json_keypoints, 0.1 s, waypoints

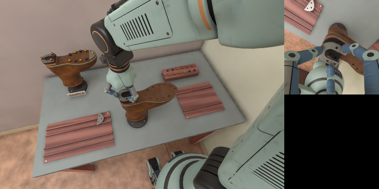R 314 192 299, -1 1 -100, 4 -100 -1, 49, tips 0 -29 145, 31 15 147, -31 15 146. Base. Head -14 60. Camera 38 194 747, 49 -12 -86, -24 -97 0
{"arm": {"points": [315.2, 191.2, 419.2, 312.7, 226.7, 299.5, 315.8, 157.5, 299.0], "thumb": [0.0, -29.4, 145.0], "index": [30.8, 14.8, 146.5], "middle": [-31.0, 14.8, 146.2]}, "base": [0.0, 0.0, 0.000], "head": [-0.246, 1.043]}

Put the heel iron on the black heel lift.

{"arm": {"points": [317.4, 185.4, 413.2, 316.3, 212.4, 293.2, 317.1, 158.1, 293.2], "thumb": [0.0, -20.5, 142.1], "index": [11.4, 6.7, 139.9], "middle": [-12.6, 7.1, 139.7]}, "base": [0.5, -0.5, 0.000], "head": [-0.251, 1.040]}
